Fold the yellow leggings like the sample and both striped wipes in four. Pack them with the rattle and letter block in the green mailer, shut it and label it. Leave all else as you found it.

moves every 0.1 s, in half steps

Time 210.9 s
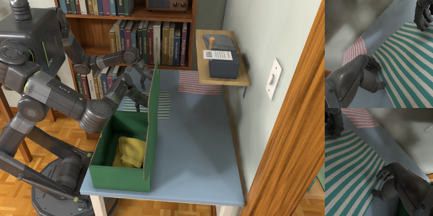C539 R481714502496600500599504510038t515520624i521574626m504573625r488574622l472576609e443653422 L483714556497600501402497518038t515480625i521427625m504426625r487426622l473424609e389688578

R499504498 L499502498
hold
hold
R499502498 L499502498
R499506498 L499506498
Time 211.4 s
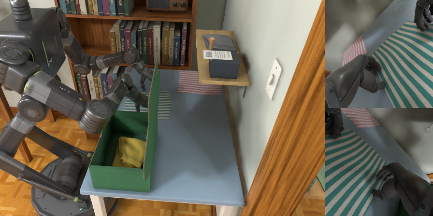C539 R481715502496600500599504510038t515520624i521574626m504573625r488574622l472576609e442653422 L483715556497600501402497518038t515480625i521427625m504426625r487426622l473424609e388688578

R497506499 L497506499
hold
R497502499
R497502499500500500500 L499500498
Lm500501500
Ri501500500
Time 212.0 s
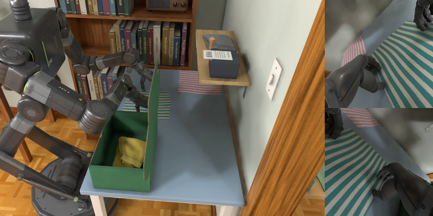C539 R481716502497600500599503510038t515520624i521573625m504573625r488574622l472576609e442654422 L483716556497600501402497518038t515480625i521427625m504426625r487426622l473424609e388688578

R497502499500500500500
R497502499500500493500 L497500499498500497500
R497504499500500488500 L497502499498500492500
R497502499
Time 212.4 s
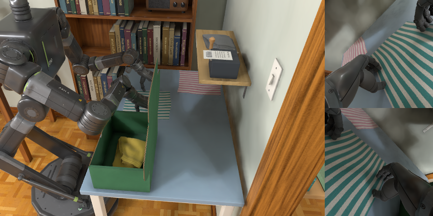C539 R481716502502600500599498510038t515520624i522573625m504573625r488574622l472576609e442654422 L483716556500600500402500518038t515480625i521427625m504427625r487426622l473424609e386688578

Rt500501500
hold
Ri499500500
hold
Rt501502500i500499500r500496500l500496500 Lt501496500i500502500m500501500r500506500l500505500
R499502498501500497500t501507499i500496500m500499500r500494500l500494500 Lt501490498i500505499m500503499r500507500l500507500
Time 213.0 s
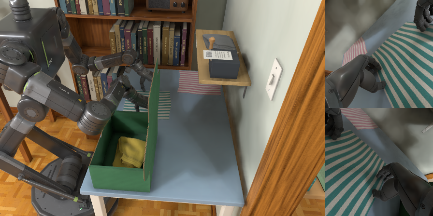C539 R481716502502600500599498510038t515520624i521573625m504573625r488573622l472575609e442655422 L483716556500600500402500518037t515479625i521427625m504427625r487427622l473425609e386688578

Rt501502500i500499500m500500501r500497500l500497500e502496499 Lt501484496i500508498m500504499
Rt501508499i500497499m500498500r500497500l500497500 Li500507499m500504499r500503500l500503500
Rt500499500i500501500m500499500r500503500l500503500 Lt500496499i500503500m500502500r500502500l500502500
Rt500499501 Lt500503502r500503500l500503500
